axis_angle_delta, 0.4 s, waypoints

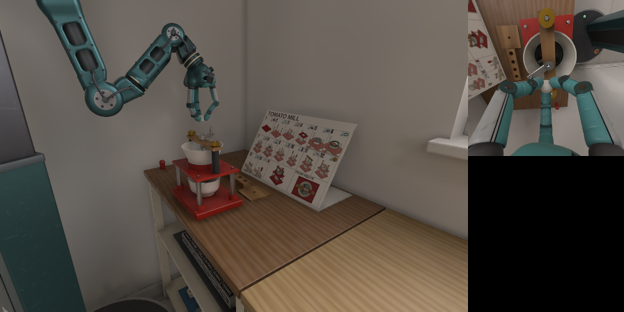R 349 -209 291, 0 0 -100, -44 90 0, 13, tips 0 -14 151, 13 8 151, -14 8 151. Base. Camera -294 -672 420, 83 45 -32, 47 -88 -1

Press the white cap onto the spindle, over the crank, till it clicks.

position: -1.6 -0.6 -1.7; rotation: -0.24 0.77 -0.60 0.6; gripper: 0.0; thumb: 0.0 1.5 -0.8; index: -1.9 -1.1 -1.3; middle: 2.0 -1.2 -1.2
base: 0.0 0.0 0.0
